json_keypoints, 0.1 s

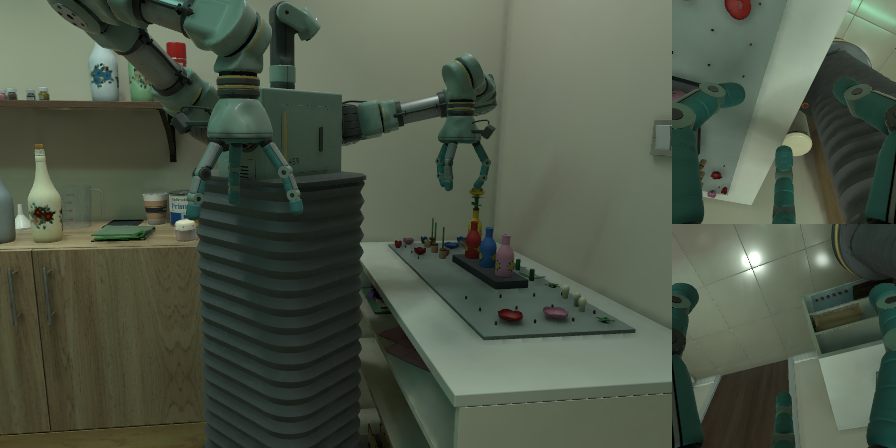R 388 -428 341, 0 0 -100, 0 100 0, 142, tips 0 -82 147, 71 41 147, -71 41 147. L 423 166 330, 0 0 -100, 14 -99 1, 80, tips 0 53 147, 39 -22 147, -39 -22 147. Base. Camera 973 -897 451, -64 74 -19, 76 65 1
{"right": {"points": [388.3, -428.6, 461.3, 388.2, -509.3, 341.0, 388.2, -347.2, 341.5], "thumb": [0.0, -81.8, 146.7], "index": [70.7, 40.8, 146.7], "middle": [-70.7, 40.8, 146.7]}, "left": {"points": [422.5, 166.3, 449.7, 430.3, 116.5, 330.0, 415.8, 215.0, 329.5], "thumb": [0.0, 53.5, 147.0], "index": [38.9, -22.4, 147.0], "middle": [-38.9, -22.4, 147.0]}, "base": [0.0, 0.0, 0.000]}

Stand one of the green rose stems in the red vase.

{"right": {"points": [388.5, -428.7, 461.2, 388.3, -509.3, 340.9, 388.3, -347.2, 341.5]}, "left": {"points": [394.9, 232.1, 441.1, 403.9, 193.0, 321.1, 384.7, 271.0, 321.1], "thumb": [0.0, 45.0, 147.0], "index": [28.4, -16.4, 147.0], "middle": [-28.4, -16.4, 147.0]}, "base": [0.0, -0.1, 0.000]}
